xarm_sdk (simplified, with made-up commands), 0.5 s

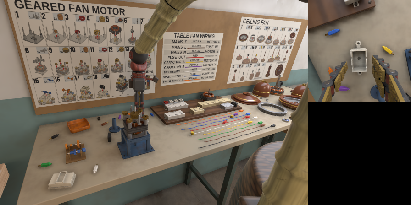R 595 438 67, -1 0 -100, -99 -17 1, 58. Camera -174 368 459, 91 -1 -41, 1 -100 4
arm.set_servo_cartesian([595.4, 438.0, 67.3, 179.5, 0.0, -80.5])
arm.set_gripper_position(371)

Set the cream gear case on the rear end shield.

arm.set_servo_cartesian([596.0, 437.7, 64.1, 180.0, 0.1, -80.0])
